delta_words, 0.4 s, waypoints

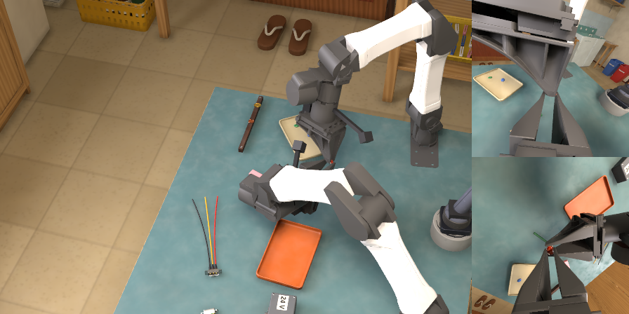R 170 1378 1187, -14 97 -20, -68 -24 -69, 12. L 164 1394 1180, 67 30 68, 72 -2 -69, 19. Camera 1530, -3 76 65, 100 4 0

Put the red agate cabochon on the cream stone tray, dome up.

R up 6 away 1 tipaway 0 close 1 L up 4 away 1 tipaway 1 tipright 1 close 2
